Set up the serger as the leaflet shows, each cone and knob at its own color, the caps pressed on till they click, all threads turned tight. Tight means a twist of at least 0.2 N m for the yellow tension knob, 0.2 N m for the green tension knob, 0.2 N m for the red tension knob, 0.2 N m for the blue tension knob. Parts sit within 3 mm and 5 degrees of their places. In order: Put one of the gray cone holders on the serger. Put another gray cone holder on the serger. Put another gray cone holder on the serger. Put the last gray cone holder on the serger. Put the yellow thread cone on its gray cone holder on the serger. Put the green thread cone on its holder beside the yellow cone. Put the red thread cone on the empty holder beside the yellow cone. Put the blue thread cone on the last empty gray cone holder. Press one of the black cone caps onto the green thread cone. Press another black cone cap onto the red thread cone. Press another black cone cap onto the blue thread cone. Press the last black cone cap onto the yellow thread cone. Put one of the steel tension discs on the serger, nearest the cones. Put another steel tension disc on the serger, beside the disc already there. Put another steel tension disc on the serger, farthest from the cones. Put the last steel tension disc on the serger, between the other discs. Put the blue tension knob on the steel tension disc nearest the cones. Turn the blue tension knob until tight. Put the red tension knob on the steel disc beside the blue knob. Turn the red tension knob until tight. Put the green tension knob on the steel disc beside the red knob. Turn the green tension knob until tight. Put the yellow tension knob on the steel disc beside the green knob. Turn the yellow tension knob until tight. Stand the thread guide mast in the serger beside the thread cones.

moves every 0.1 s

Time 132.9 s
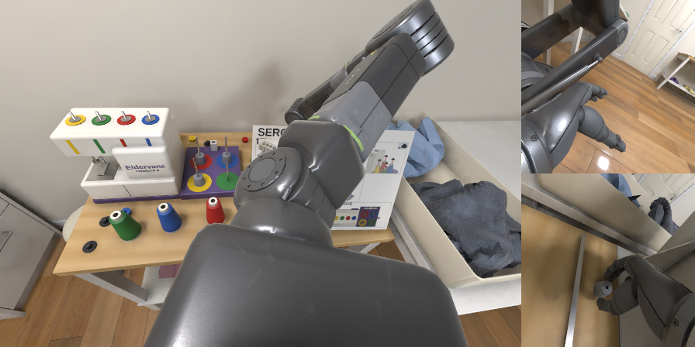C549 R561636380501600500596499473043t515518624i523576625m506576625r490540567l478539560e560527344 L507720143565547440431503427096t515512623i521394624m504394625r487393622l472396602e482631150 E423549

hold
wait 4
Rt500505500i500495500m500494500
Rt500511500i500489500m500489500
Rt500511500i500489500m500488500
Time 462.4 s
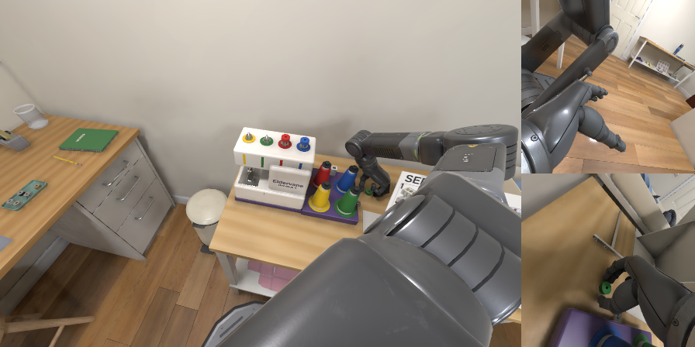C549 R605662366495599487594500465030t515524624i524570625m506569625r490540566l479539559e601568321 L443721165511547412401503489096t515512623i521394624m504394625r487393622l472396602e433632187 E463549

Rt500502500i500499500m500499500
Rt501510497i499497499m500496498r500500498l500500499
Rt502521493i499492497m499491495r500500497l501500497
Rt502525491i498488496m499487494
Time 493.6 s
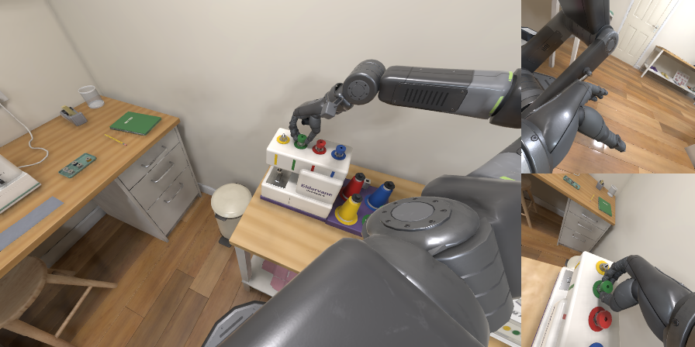C549 R531600370500600500429500571018t515531624i524564625m506564625r490541557l478541552e610538308 L443721165511547412401503489096t515512623i521394624m504394625r487393622l472396602e433632187 E463549

R498499500500540500500t504528488i498485495r499501499e498504504
R498499500500543500500t504529488
R498499500500548500500m499485493r500502499
R498499501500552500500
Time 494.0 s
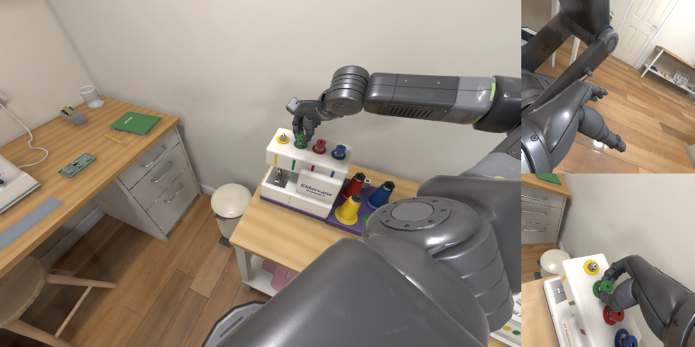C549 R531600369500600500481500598018t514531624i525564625m507565625r490542556l478542551e608542312 L443721165511547412401502489096t515512623i521394624m504394625r487393622l472396602e433632187 E463549

R498499501500553500500
R498499501500545499500
R499499500500526499500
R499498500500510499500t505528488m499485494
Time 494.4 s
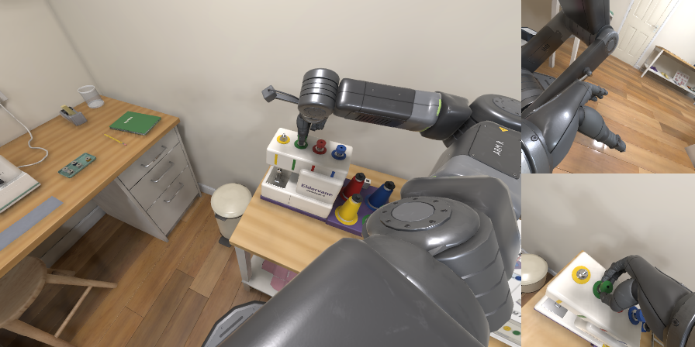C549 R531600369499600501530500595018t514531624i524564625m507565625r490543556l478542551e600557324 L444721164511547412401503489096t515512623i521394624m504394625r487393622l472396602e433632187 E463549

hold
hold
hold
hold
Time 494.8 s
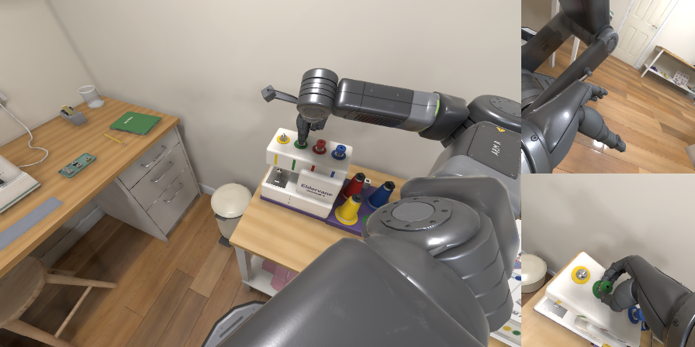C549 R531600369500600500530500595018t515531624i525564625m507565625r490543556l478542551e599557324 L444721164511547412401503489096t515512623i521394624m504394625r487393622l472396602e433632187 E463549

Rt505527489i497486495m499486494
R499498500
hold
hold
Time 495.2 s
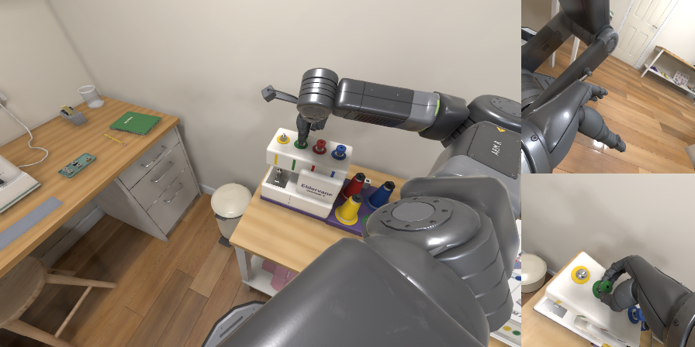C549 R531600369500600500530500595018t516531624i524564625m507564625r490543556l478542551e599557324 L444721164511547412401503489096t515512623i521394624m504394625r487393622l472396602e433632187 E463549

R499497500500499500500t502516495i499492498m499492497
R499497500500498500500t500502500i500499500m500499500
R499497500500498500500t500499500i500501500m500501500
R498498499500494500500t500499500i500501500m500502500
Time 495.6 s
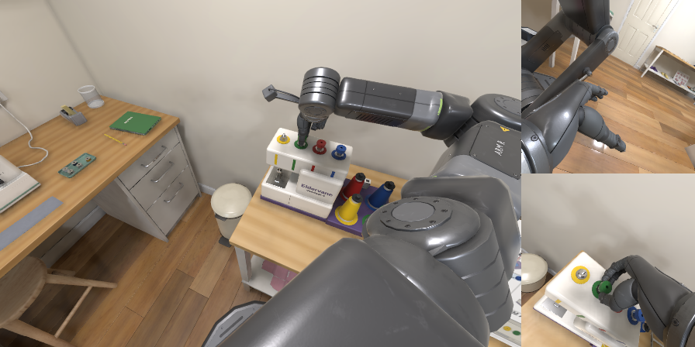C549 R531599369500600500528500596022t516528624i524566626m507566626r490543556l478542551e600557324 L444721164511547412401503489096t515512623i521394624m504394625r487393622l472396602e433632187 E463549

R498499499500478500500t500499499i500502499m500502499
R499500500499460499500t500498500i500502500m500503500
R500500499499449499500t500495500i499505500m500505500r500499502l500499502e527456461
R500499499500448500500t499495500i499503500m500503500r500498506l500498505
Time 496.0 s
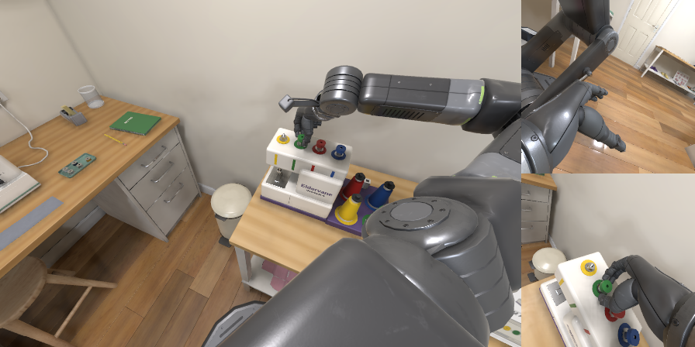C549 R531600369501600499476501597030t516525624i524570625m507570625r490542557l478541552e607545315 L444721164511547412401503489096t515512623i521394624m504394625r487393622l472396602e433632187 E463549

R499499500500452501500m500501500r500499505l500499504
R499499502500457501500t500499500r500499503
R498499502500459501500r500500502l500500502
R499499502500461501500
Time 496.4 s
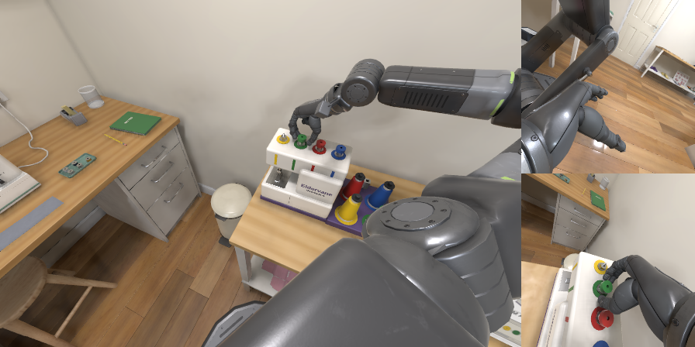C549 R531600369501600500427501568032t515523624i524570625m507570625r490541562l478540556e610538308 L443721165511547412401503489096t515512623i521394624m504394625r487393622l472396602e433632187 E463549

R499499501500461501500r500500502
R499499501500459500500r500500502l501500502
R498500501500454500500
R498500501500450500500r500500502
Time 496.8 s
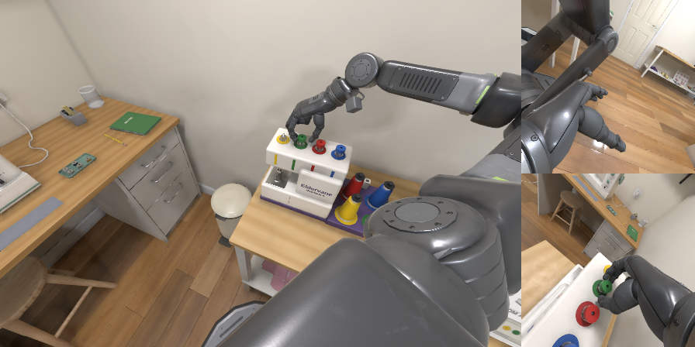C549 R531600370500600500401500517032t515523624i523570625m507570625r490541564l479540558e608544312 L443721165511547412401503489096t515512623i521394624m504394625r487393622l472396602e433632187 E463549

R497499501500447500500l500500501
R498499501500446500500l500499501
R498499501500445500500r500499501
R498500500500451500500
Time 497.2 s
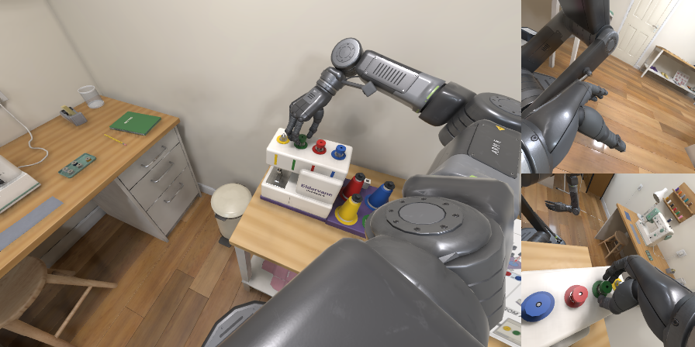C549 R531599370499600500415499447032t515523624i523570625m507570625r490540566l479539559e598557325 L443721164511547412401503489096t515512623i521394624m504394625r487393622l472396602e433632187 E463549

R498499500500470499500
hold
hold
hold
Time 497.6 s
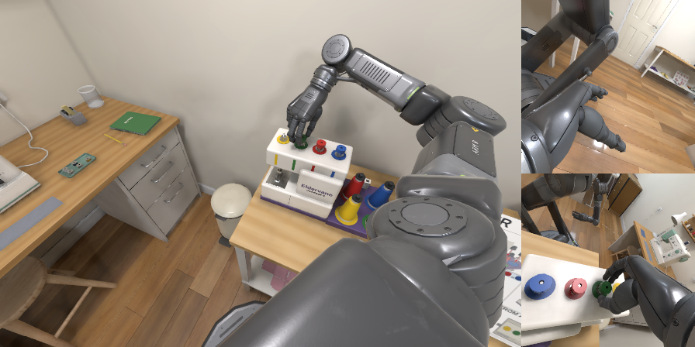C549 R531599370500600500426500433032t515523624i523570625m507570625r490540566l479539559e593561330 L444721164511547412401503489096t515512623i521394624m504394625r487393622l472396602e433632187 E463549

hold
hold
R498500501
R498501501
hold
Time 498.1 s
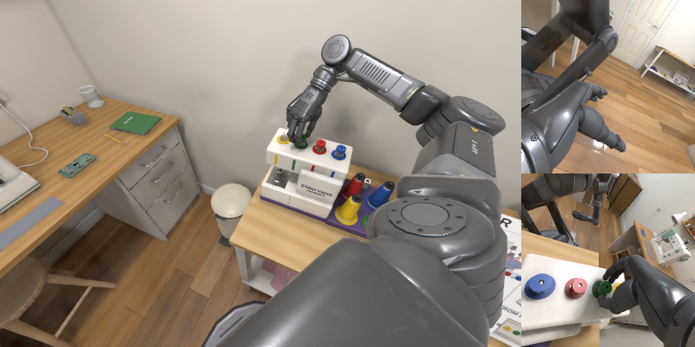C549 R531599370500600500425500433032t515523624i523570625m507570625r490540566l479539559e592561330 L444721164511547412401503489096t515512623i521394624m504394625r487393622l472396602e433632187 E463549

hold
hold
R499499499500501500500t500503500i500497500m500496500
R498499499500502500500t500504500i500496500m500495500
R498499499500502500500t500504500i500496500m500495500
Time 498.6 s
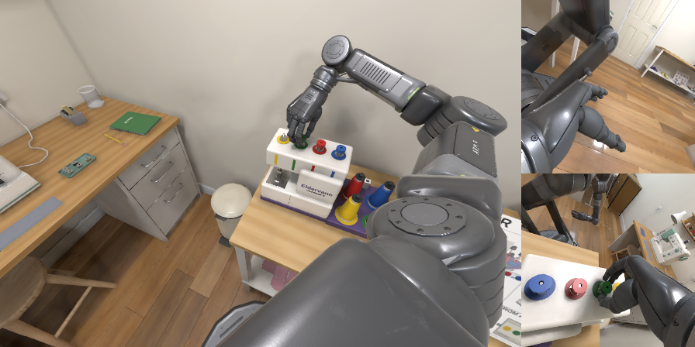C549 R531600370500600500425500434027t515525624i524568625m507567625r490540566l479539559e593561330 L444721164511547412401503489096t515512623i521394624m504394625r487393622l472396602e433632187 E463549

R498500500500503500500t500504500i500496500m500495500
R499500500500503500500i500496500m500496500
R499500500500506500500t500498500i500496500m499500500
R499500500500522500500t501515496i499494498m499492497r500500499l500500499
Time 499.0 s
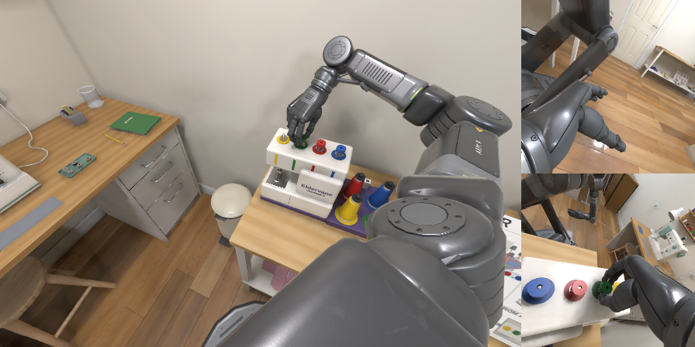C549 R531600370500600500422500438023t515527624i524564625m506565626r490540566l479539559e594561329 L444721164511547412401503489096t515512623i521394624m504394625r487393622l472396602e433632187 E463549

R500500500500540499500t503531488i498487495m499485493r500500497l501500497
R500499500500551500500t506542479i497481492m499480490
R499499500500553500500t505539480r500500497l501501497
R499499500500554500500t505539481i497479492m500479490r500500497l501500497e524466466
